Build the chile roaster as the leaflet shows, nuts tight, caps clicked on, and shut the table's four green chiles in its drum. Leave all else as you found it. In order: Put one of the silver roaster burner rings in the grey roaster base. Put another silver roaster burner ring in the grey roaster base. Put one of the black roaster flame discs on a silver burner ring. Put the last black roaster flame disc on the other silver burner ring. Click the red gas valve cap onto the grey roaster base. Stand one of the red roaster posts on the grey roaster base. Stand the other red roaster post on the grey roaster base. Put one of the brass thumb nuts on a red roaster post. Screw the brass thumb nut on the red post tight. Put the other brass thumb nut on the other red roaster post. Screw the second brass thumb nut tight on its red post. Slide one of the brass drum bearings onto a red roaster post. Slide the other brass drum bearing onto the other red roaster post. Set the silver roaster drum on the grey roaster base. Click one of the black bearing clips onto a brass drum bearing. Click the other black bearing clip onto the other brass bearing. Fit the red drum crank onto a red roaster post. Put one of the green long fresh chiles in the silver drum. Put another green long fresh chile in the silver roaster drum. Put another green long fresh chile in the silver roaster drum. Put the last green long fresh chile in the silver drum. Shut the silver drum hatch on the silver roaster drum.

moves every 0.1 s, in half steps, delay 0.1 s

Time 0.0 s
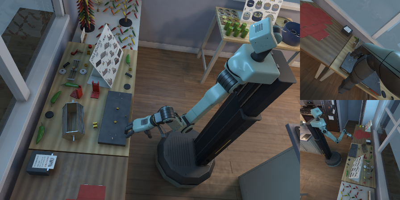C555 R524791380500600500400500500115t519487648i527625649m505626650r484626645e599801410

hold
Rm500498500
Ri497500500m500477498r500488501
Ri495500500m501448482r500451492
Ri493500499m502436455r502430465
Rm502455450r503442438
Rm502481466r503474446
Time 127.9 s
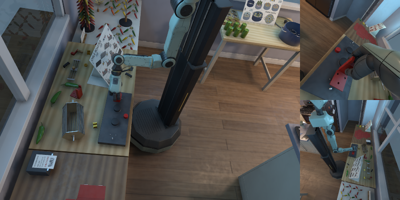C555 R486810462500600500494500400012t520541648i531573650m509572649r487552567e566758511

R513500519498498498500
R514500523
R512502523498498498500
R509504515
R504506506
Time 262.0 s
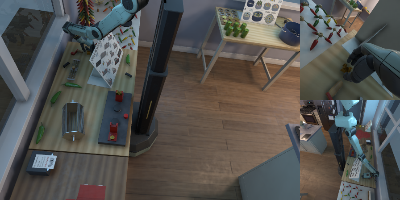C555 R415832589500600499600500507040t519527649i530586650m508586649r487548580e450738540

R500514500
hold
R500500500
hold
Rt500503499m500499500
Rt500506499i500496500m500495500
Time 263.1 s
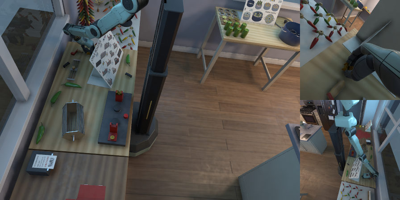C555 R415835589500600499600500507023t519536648i530578650m508578650r487548580e447736541

Rt502523493i499488497m499488496
R500496500t502521493m499489496r500500496
R500478500r500500497
R500460500498496501500r500500497
R499456503487480500500r500501497
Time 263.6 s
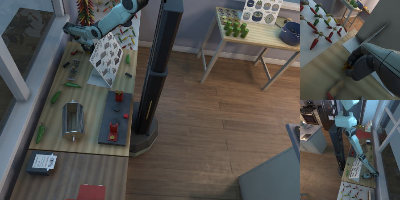C555 R415832589500600499600500508017t520540647i531576649m508576649r487548574e449737540

R495460504475464500500r500501497
R485456505471452501500
R475450502472444503500r500501497
R465444495477440506500
R457440485482438510500
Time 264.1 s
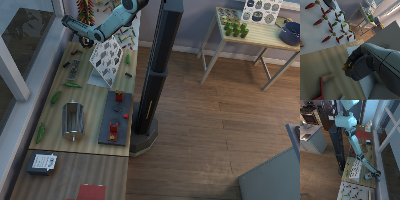C555 R412821589502598479591507541017t520540647i531576649m508576649r487550570e454741538

R451438472486438515500r500502499
R446442459489438518500
R443446439490438520500
R445452417490440520500
R453462400491446516500
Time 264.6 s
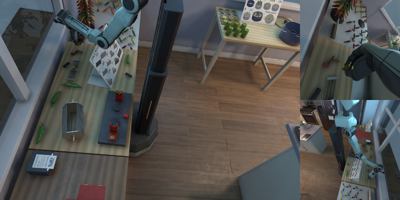C555 R396803577504595468545527585017t520540647i531576649m508576649r487552568e459747529

R463474386494450513500
R475484376494454508500
R485490374496458506500
R490494372499462503500
R494498371498464501500
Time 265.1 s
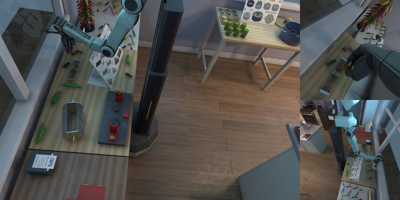C555 R389797545511594468500532595017t520540647i531576649m508576649r487552568e467752516

R499502372500466500500
R503504372500466500500
R508504373500464500500
R514504373502464499500
R518504372503464501500t501519494
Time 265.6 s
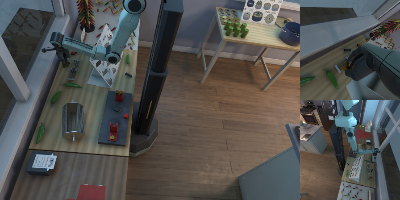C555 R390797510521595476468530590017t520540647i531576649m508576649r487552568e474755505

R522506372502464499500
R527506375500462500500
R532504375501460502500
R540502376501458502500
R548502380500454500500
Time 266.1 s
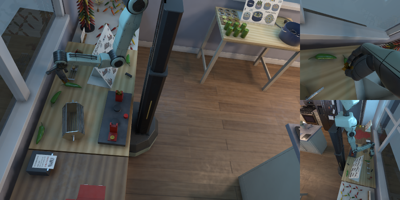C555 R397798475526596489437526573017t520540648i531576649m508576649r487552568e480756498

R556500384500450500500
R561496386498448501500
R571494391497444499500
R580494399496442499500
R586492405496440499500
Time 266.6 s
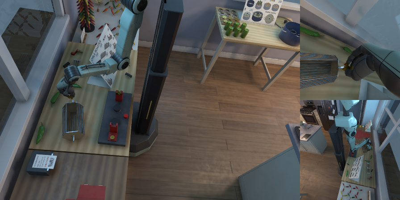C555 R414797445527596504409524533017t520540648i531576649m508576649r487552568e487757494

R592490412496436499500
R599488418495434497500
R603488423495436497500
R607488430495436497500t501518494m500491496
R610488433495434497500
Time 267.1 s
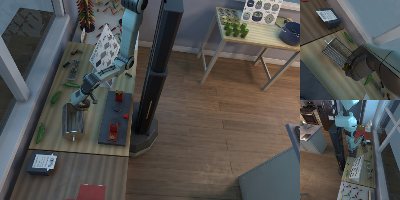C555 R441794423520596517406524474017t520540648i531576649m508576649r487552568e495758496

R610490437495434497500
R610492444497436497500
R607496449497436499500
R600498453497436499500
R586504462497436499500
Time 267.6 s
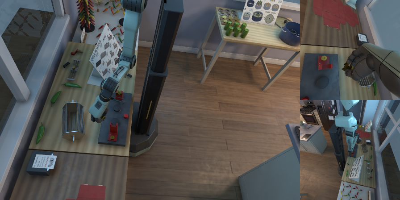C555 R470792407506597524440522423017t520540648i531576649m508576649r487552568e499758498

R572508469500438500500
R550514479503446501500
R530516488503456503500
R513514495503470501500
R504508499501484502500
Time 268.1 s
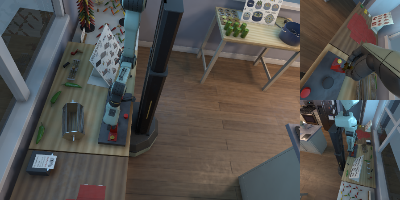C555 R484794401490596525484523404017t520540648i531576649m508576649r487552568e499758498

R502504499500492500500
hold
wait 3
R500500500
hold
hold
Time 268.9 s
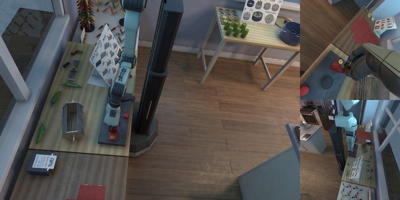C555 R484795401488596525489524403017t520540648i531576649m508576649r487552568e499758498

R505500503
R508502506501500497500
R506508504
R503512501
R500510500
R500506500
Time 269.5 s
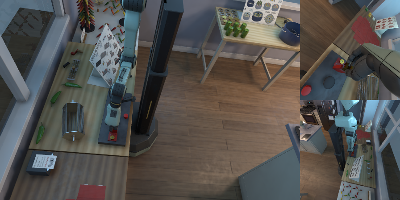C555 R485797402489596525490524404017t520540648i531576649m508576649r487552568e500758499

R504504501
R508502499499500498500
R502500499499500492500
R496500499499500484500
R494502500500500481500
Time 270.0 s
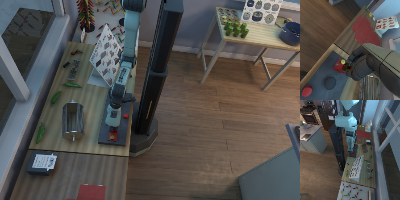C555 R486798402492596525490524404017t519540648i531576649m508576649r487552568e500758499

R494500502499500484500
R497500505
R499500509497500497500
R499500511487500500500
R500500513477500501500
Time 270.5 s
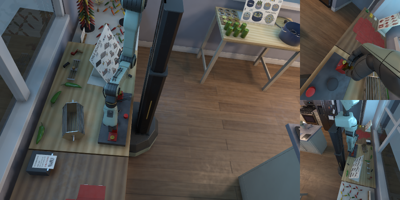C555 R485799402503597524493524403017t519540648i531576649m508576649r487552568e499758500

R501502515473500503500
R500502513473500503500
R499506509482500502500
R499510504490500501500
R501514502
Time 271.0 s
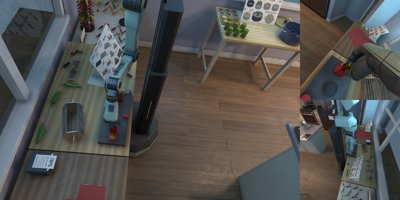C555 R485799404501600502493503400017t520540648i531576649m508576649r487552568e503758514

R501516502
R500516500
R500514500
R500512500
R501508502
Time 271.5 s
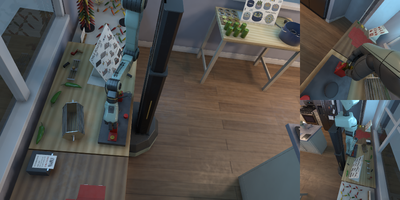C555 R485804404501600501493501400017t519540648i531576649m508576649r487552568e503758516

R501504502
hold
Rt503518493i498490496
hold
hold
R500502500
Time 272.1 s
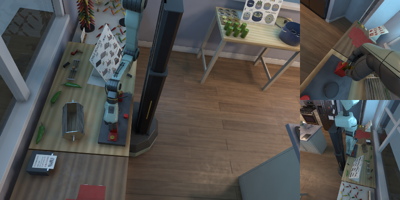C555 R485805404501600501493501400017t520540647i530576649m508576649r487552568e503758516

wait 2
Rt501510497i499495498m500495498
R498500501t500500501i500499500m500499500
Rt500499500i500501500m500501500
hold
Rt500500499i500501500m500501500
Rt500499500i500501500m500501500
Rt500495500i500505500m500505500r500500501
Rt500489501i500509501m500508500r500498505
Ri500507501r500499506
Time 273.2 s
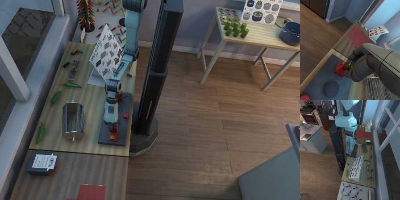C555 R485805404501600501493501400027t520535647i530581649m509581649r487552568e503758516

Rr500499506
R500496500i501500500r500499506
R501486502r500498505
R500478500r500498504
R500476500r500499502
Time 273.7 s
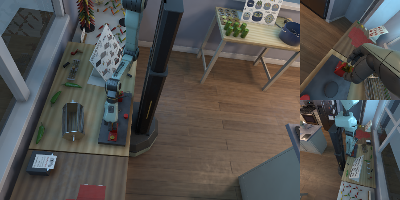C555 R485803404501600501493501400040t520527648i531586650m509586649r487549578e503758516

R500478500
R500486500
hold
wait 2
Rt500496501i499506501m500502501r500500501
Rt499484503i499516503m499512503r500498515
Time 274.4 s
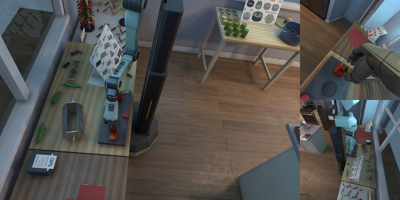C555 R485799404501600501493501400041t520526648i531586650m509586649r487548579e503758516

Rt500472501i497529501m498526502r498513546
Rt500470499i497528499m497533500r497547562
Rt501476496i497518497m498525498r497574546
Rt500487497i499511497m499514498r499563517
Rr500529501
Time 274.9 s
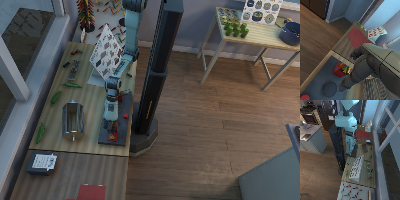C555 R485799404501600501493501400113t520489648i527619651m506622651r483606648e503758516

Ri500506498r500511498
R498498501500502500500t500505501i500501500m499499500r500500499
R481492500500508500500t500509501i500496500m499495500r500496499
R460486501500518500500t500512501i500493500m500492500r500491500
R434482505500528500500t500511501i500491500m500490500r500490500
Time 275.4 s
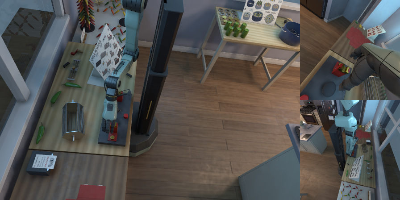C555 R483798404501600501490501400111t519492648i527621650m505623650r484621645e503758515

R413484513501538502500t500511500i500491500m500489500r500490500
R398490516501544502500t500511500i500490500m500489500r500490500
R387498515501548502500t500510500i500490500m500489500r500490500
R381504511501550502500t500510500i500490500m500490500r500489500
R382508506501550504500t500510500i500490500m500490500r500489500
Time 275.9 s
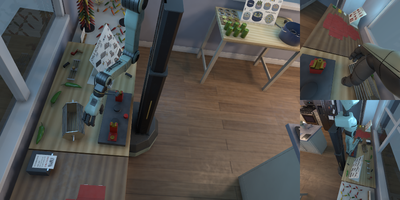C555 R456795408502600501451501413074t519511649i527603650m505604650r484603645e503758512

R382510506501550504500t500509500i500490500m500489500r500494500
R382512508501550504500t500499500i500500499m500499500r500497500
R381508511501548504500t501508499i500495499m500497499r500496500
R384506512499546504500t500500499i500497500m500497500r500497500
R394508513499544504500i500499500m500499500r500497500
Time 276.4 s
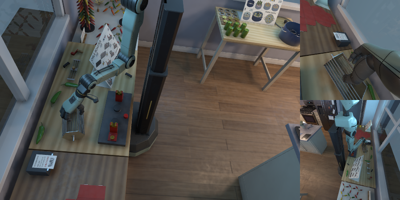C555 R423798410501600500417501444054t520522649i527593650m505595650r484593645e496758500

R411512511501540504500t500509499i500494500m500496500
R441518507501532502500t500500501i500499500m500498500
R471522501501522502500t500504500i500497500m500497500
R489516499501512504500t500496501i500502500m500499500
hold
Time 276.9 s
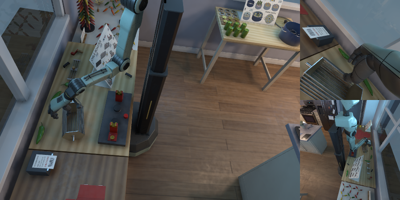C555 R406802412501600500404501470047t520525648i527589650m505591650r484591645e488756491

Rt500497500
R500500500500500500500
hold
hold
hold
R500520500
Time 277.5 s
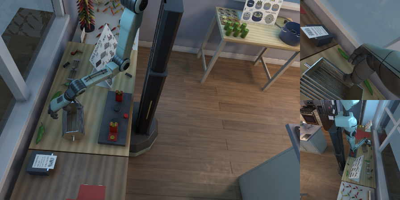C555 R406803412500600501404500471050t520522649i527591650m505591650r484591645e488756491

R502540499498500501500
R502548499
R500548500
R500544500
R502540499
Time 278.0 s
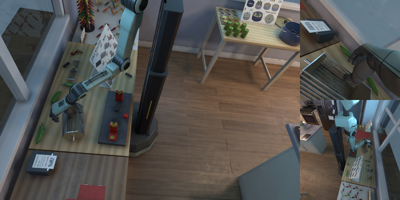C555 R406814412500600500404500471050t520521649i527591650m505591650r484591645e488757492

R502536499
R500536500
R498534501
R500534500
R500532500
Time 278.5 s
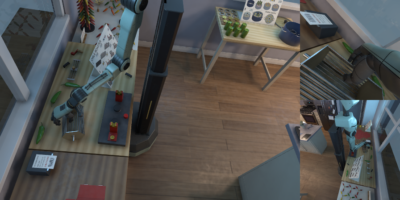C555 R406824412500600500404500471050t520521649i527591650m505591650r484591645e488756491

R500530500
R500518500
hold
R500498500
hold
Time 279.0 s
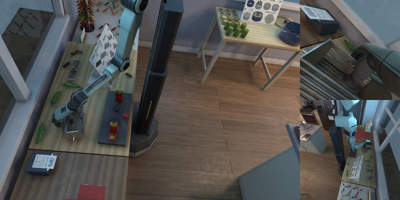C555 R406829412500600500404500471050t520521649i527591650m505591650r484591645e488756490

Rt500502500i500499500m500498500r500498500
Rt500505500i500495500m500495500r500495500
Rm500495500r500495500
Rt500504500i500495500m500495500r500495500
Rt500504500i500495500m500495500r500495500
Ri500495500m500495500r500495500
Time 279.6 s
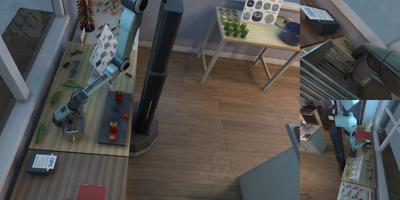C555 R406829412500600500404500471040t520526649i527586650m505585650r484586645e488756491

Rt500504500i500495500m500495500r500495500
Rt500504500i500495500m500495500r500495500
Rt500504500i500495500m500495500r500495500
Rt500504500i500495500m500495500r500495500
Rt500504500i500495500m500495500r500495500
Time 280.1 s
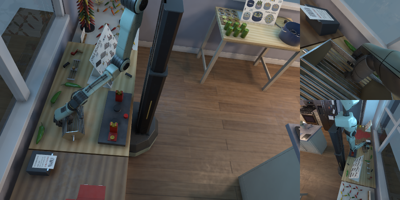C555 R406829412500600500404500471027t520532649i527577650m505577650r484578645e488756491

Rt499505500i500495500m500495500r500495500
Rt499505500i500495500m500495500r500495500
Rt500505500i500495500m500495500r500495500
Rt500505500i501500500m500495500r500495500
Rt500505500m500495500r500494500
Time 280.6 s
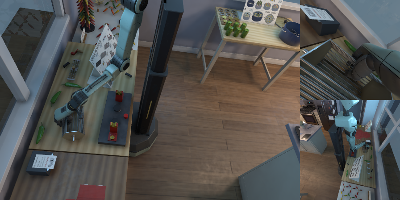C555 R406829412500600500404500471013t519539649i527571650m505569650r484570646e488756490

Rt500505500m500494500r500500499
Rt500505500m500500499r500501499
Rt500501500i499499500m500498499r500498499
Rt501513495i499491497m500494497r501497499
Rt503527488i499482493m501488495r501494498
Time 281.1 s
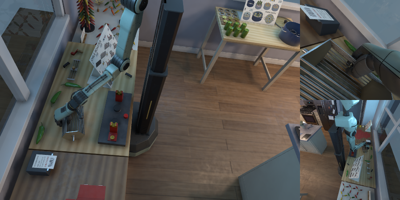C555 R406829412500600500404500471005t520545649i528572650m505566650r483569646e488756491

Rt505536481i499477490m501486492r501493497
R500494500t504534483i499479491m501486493
R500478500t504532484r501493497
R500460500t503528486i500478491m502485492r501492497
R502440493500498500500t503523488i500477490
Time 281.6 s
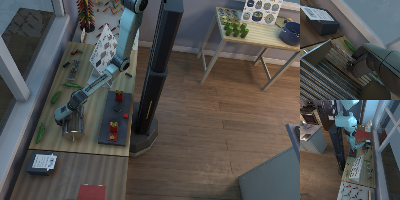C555 R406828412500600500404500471000t521556644i526570650m504565651r484568646e488756491

R506418487499492498500
R512404479501488497500
R516396473501488497500t501523489m502484491r501491496
R517394469501488497500
R517396469501486497500
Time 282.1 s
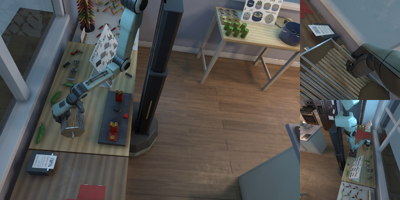C555 R408807408498600499407498464000t522556644i529570650m505565651r484567646e489756491

R514408474501488496500
R513422481501490496500t500522490i497476490
R510440486501492496500
R507456489
R504474492503498497500t501521490i504475489
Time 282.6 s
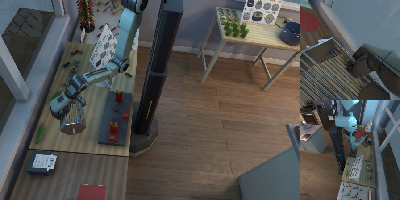C555 R412786402498600499411498455000t521556644i522570649m505564650r484566645e486755486

hold
hold
R499492503501500496500
R501492502t499521490m502484490
R501494502501500496500
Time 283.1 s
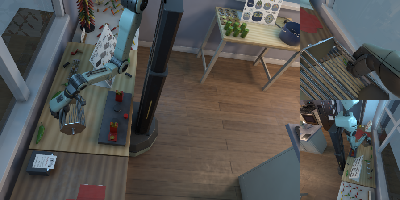C555 R412783401499600500411499454000t521556644i525570649m505564651r484566645e485755485

B496500497
B489500492
B481500486
Rt497520490i500477490m496482489 B473500480
B465501474
